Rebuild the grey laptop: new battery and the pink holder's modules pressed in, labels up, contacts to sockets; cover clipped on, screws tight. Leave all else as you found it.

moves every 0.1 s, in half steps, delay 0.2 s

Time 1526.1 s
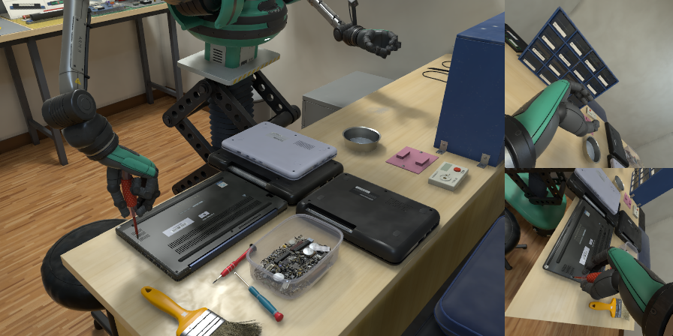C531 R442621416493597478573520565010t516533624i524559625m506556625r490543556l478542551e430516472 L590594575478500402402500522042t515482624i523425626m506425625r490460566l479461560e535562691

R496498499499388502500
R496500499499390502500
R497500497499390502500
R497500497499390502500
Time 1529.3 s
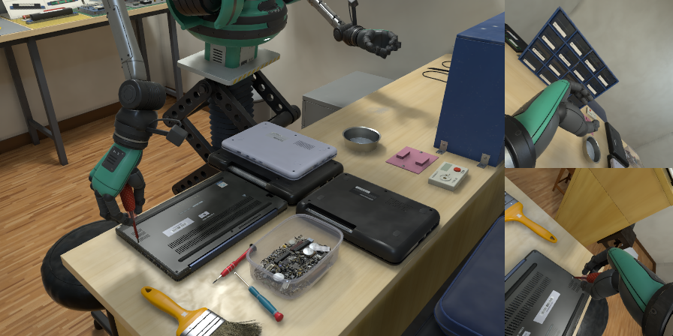C531 R441623415506597522434520428010t515533624i524559625m506556625r490543556l478542551e433507476 L590595575479500402402500521042t515482624i523425626m506425625r490460566l479461560e535562691

hold
R500502500
hold
hold
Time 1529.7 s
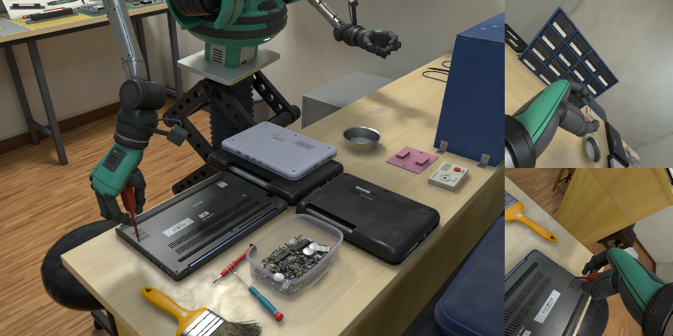C531 R441623415506597522434520428010t515533624i524559625m506556625r490543556l478542551e433508476 L590595575479500402402500521042t515482624i523425626m506425625r490460566l479461560e535562691

R500500500500508500500
R499502502500522500500
R500504503500540500500
R499506504500556500500
R497506503503570500500
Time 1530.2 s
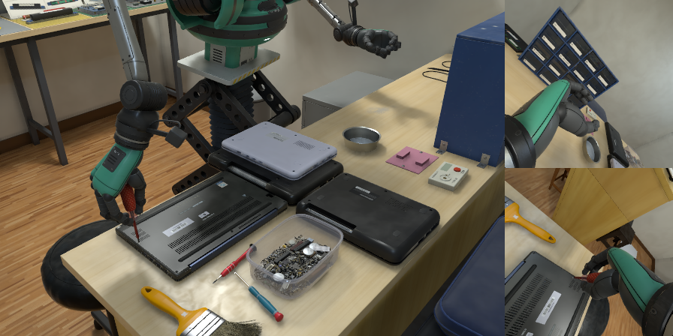C531 R441623415507597521429520433010t515533624i524559625m506556625r490543556l478542551e433508475 L590594575479500402402500521042t515482624i523425626m506425625r490460566l479461560e535562691

R497506503503580500500
R500506503503586500500
R500506503503588500500
R500504503503580500500
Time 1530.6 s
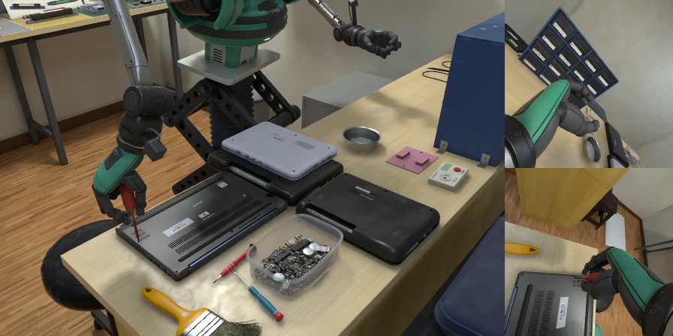C531 R441623415517597515406520474010t515533624i524559625m506556625r490543556l478542551e434512472 L590595575479500402402500521042t515482624i523425626m506425625r490460566l479461560e535562691

R500506503502566501500
R500506503502546501500
Rt502516495m500495498
R500506500500506500500
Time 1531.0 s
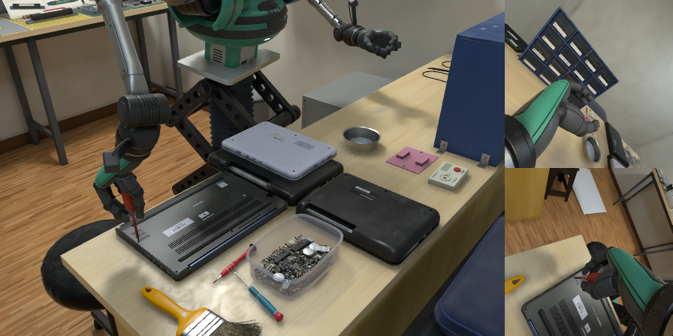C531 R441623416522597504406520529010t515533624i524559625m506556625r490543556l478542551e434517469 L590595575479500402402500521042t515482624i523425626m506425625r490460566l479461560e535562691

hold
hold
R500506500501508498500
R500504500501522498500
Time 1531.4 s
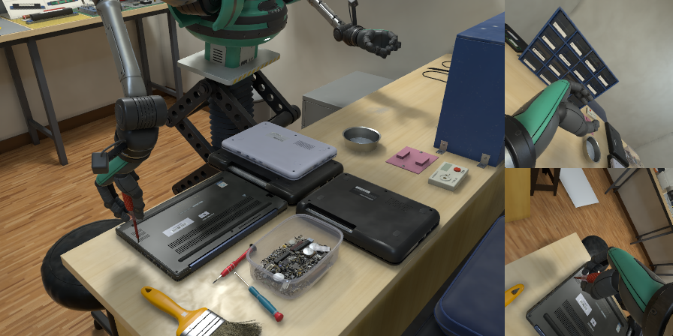C531 R441623416522597502410520538010t515533624i524559625m506556625r490543556l478542551e434518468 L590595575479500402402500521042t515482624i523425626m506425625r490460566l479461560e535562691

R499504502502540501500
R500506503502556501500
R502506501500570500500
R502506501501580498500
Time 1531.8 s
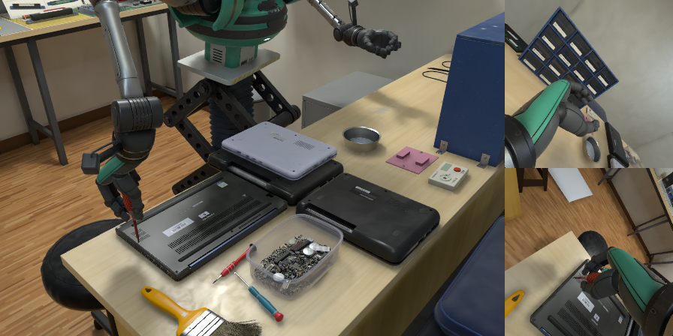C531 R441623416522597499416520551010t516532624i524559625m506556625r490543556l478542551e434519468 L590595575479500402402500521042t515482624i523425626m506425625r490460566l479461560e535562691

R502504501503586500500
R502504501503588500500
R500506500502580501500
R500506500502568501500
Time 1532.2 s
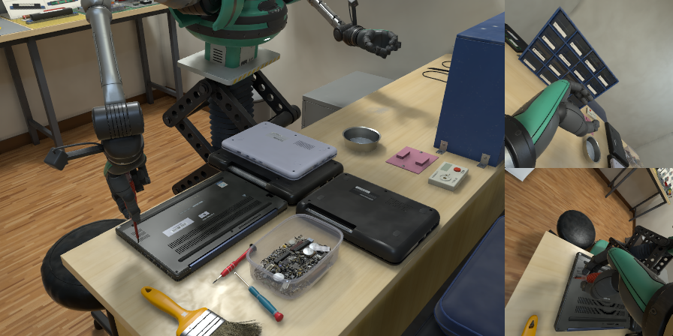C531 R442623416519597487456520588010t516532624i524559625m506556625r490543556l478542551e433523467 L590595575479500402402500521042t515482624i523425626m506425625r490460566l479461560e535562691

R500506500500546500500
R498506499500522500500
hold
hold
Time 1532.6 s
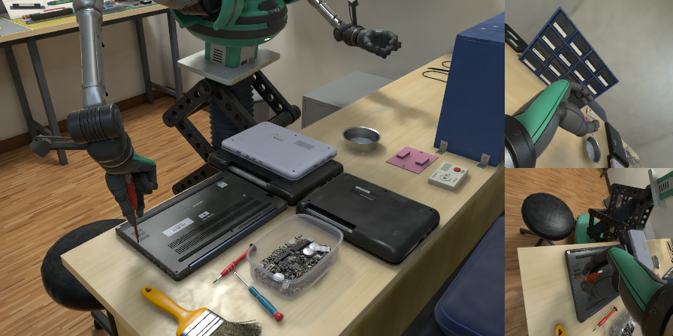C531 R442623416511598481502519598010t515532624i524558625m506556625r490543556l478542551e432524467 L590595575479500402402500521042t515482624i523425626m506425625r490460566l479461560e535562691

R497506500500502500500
R499506502500516500500
R500506500500532500500
R500506500502548501500
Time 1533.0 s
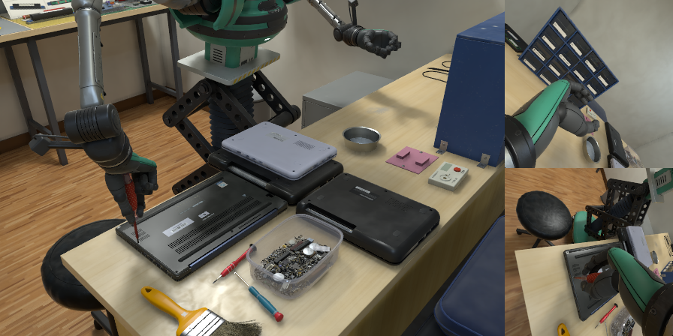C531 R442623416510598480505519598010t515532624i524558625m506556625r490543556l478542551e432524467 L590595575479500402402500521042t515482624i523425626m506425625r490460566l479461560e535562691

R500506500502562501500
R502504501502576501500i499492498
R502506501500584500500
R500506500500588500500
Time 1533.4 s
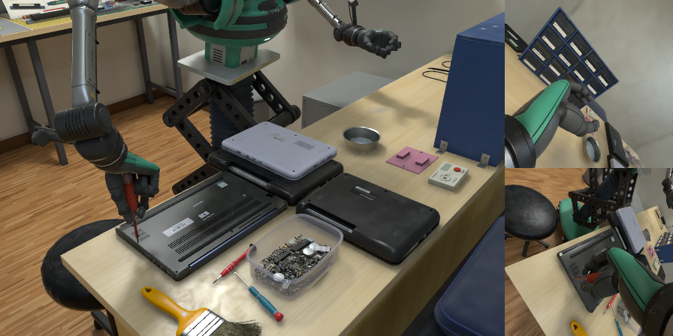C531 R442623416503598478536519591010t515532624i524558625m506556625r490543556l478542551e431522468 L590595575479500402402500521042t515482624i523425626m506425625r490460566l479461560e535562691

R500506500501586498500
R500506500503574500500
R500506500503558500500
R500506500500534500500
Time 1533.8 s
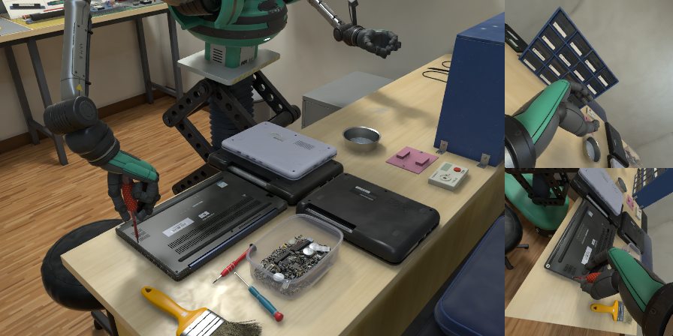C531 R442623416490597480582520554010t515532624i524558626m506556625r490543556l478542551e430517471 L590595575479500402402500521042t515482624i523425626m506425625r490460566l479461560e535562691

hold
hold
R499506502503504500500
R500506500503516500500
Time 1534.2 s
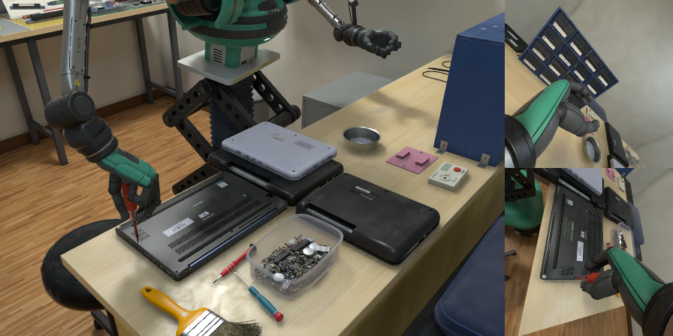C531 R442623416485597483593520530010t515532624i524558626m506556625r490543556l478542551e429515473 L590595575479500402402500521042t515482624i523425626m506425625r490460566l479461560e535562691

R500506500502530501500
R500504500502548501500
R501506498500562500500
R501506498500576500500t503517494
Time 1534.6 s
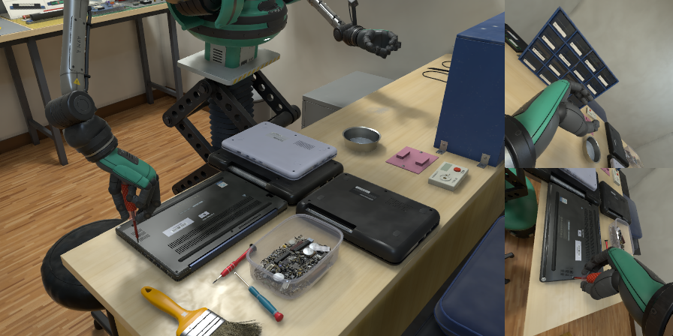C531 R442623415483597485596520519010t515532624i524558626m506556625r490543556l478542551e430514473 L590595575479500402402500521042t515482624i523425626m506425625r490460566l479461560e535562691

R500506497502586501500
R500506497503588500500
R500506497500584500500
R500506497500574500500
